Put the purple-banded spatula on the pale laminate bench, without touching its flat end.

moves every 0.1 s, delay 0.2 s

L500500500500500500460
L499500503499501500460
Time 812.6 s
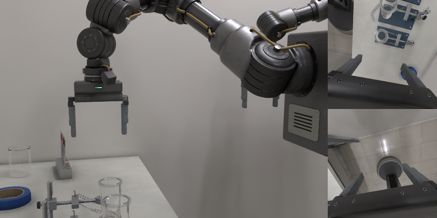C509 R585549580500600500597500525110e644459565 L461550470500600500403500475110e498458515

L498500507498503501460
L495501517495507503460
L491501527492511505460
L488501535489513506460
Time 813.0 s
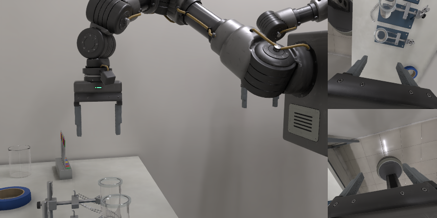C509 R584549580500600500597500525110e644459565 L460551473499600497402498479067e501460518

L487502540488515506461
L487503542488516506500
L486503542488515507500
L486502543489515507500
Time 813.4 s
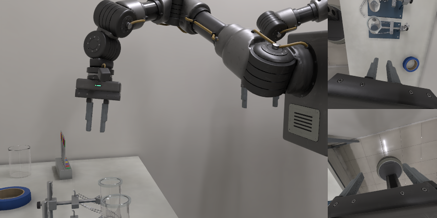C509 R585549580500600500597500525110e644459565 L454551488489598482401489500014e512468534

L486502544489516507500
L486503544488516506500
L485504545488516507500
L485504545488515507500
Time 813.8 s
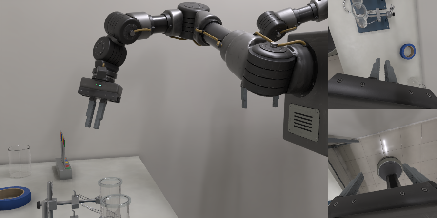C509 R585549580500600500597500525110e644459565 L448552505476593471404482523014e524479546

L485504544489515507500
L486504543489516506500
L486504542489516506500
L486505542488516507500
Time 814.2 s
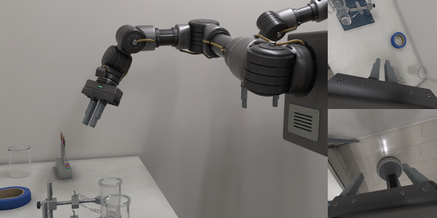C509 R585549580500600500597500525110e644459565 L442554522461584463413480545014e532489552

L485505541488515507500
L486506540488516507500
L486506538489516507500
L486508536489516507500
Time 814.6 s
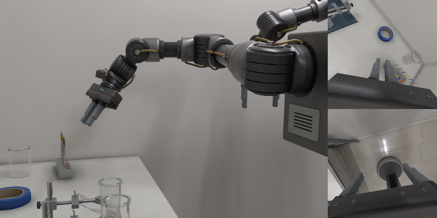C509 R585549580500600500597500525110e644459565 L436556539446574459427483566014e536500555

L486508533489515507500
L486508531488515507500
L487509529488516506500
L488509524489515506500
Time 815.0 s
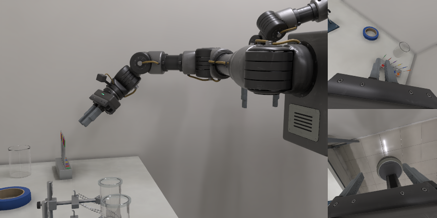C509 R585549580500600500597500525110e644459565 L429560554430560461446491584014e537511556

L490508519490513506500
L492507514493511505500
L495505509495507503500
L497502505497504501500
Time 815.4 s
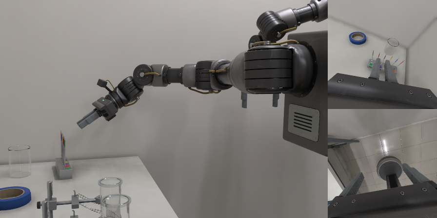C509 R585549580500600500597500525110e644459565 L426563560421552466460498592014e538521556

hold
hold
hold
hold
L497503498
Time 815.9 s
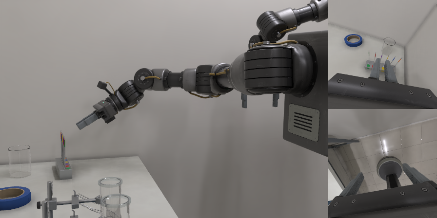C509 R585549580500600500597500525110e644459565 L425563562420550468463501593014e538522555

L493507496501500501500
L488511494
L484514494
L483516493
L483517493
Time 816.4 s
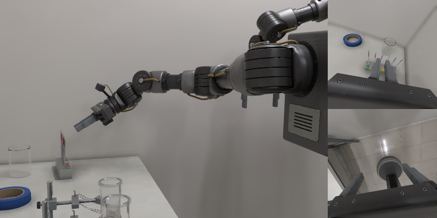C509 R585549580500600500597500525110e644459565 L422566560419550468463499593014e535525554

L484515494
L486513495
L490509496
L495505498
